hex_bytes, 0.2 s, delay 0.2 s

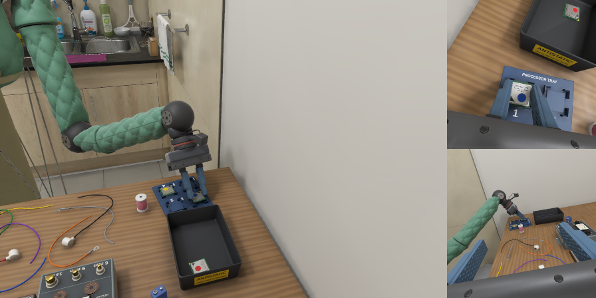R -569 350 419, 94 7 35, 35 -4 -94, 110. L -52 537 630, 27 81 -52, -88 0 -47, 28. Camera 571, 2 53 85, 100 -3 0

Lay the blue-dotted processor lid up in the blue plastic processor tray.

8008008018008008000007F7800809800800800C46
